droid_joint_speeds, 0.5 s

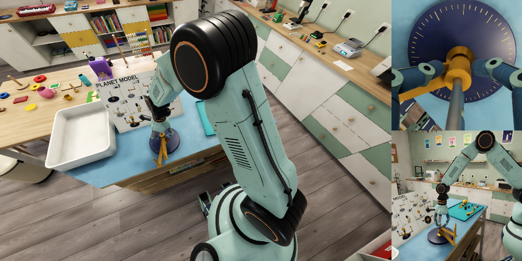R joints -24 30 107 8 32 80, 428 231 83, 2 15 -99, 46 -88 -12, 36, tips 0 -25 146, 23 14 146, -22 13 146. Torso joints 271. Base. Camera 36 185 705, 48 -19 -86, -36 -93 0

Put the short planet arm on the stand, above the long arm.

[0.00, -0.04, 0.00, -0.01, 0.04, 0.01, 0.70, 0.000, -0.002, 0.001, -0.002, -0.002, 0.001, 0.001, -0.001, 0.002, 0.000, 0.000, 0.000, 0.000]
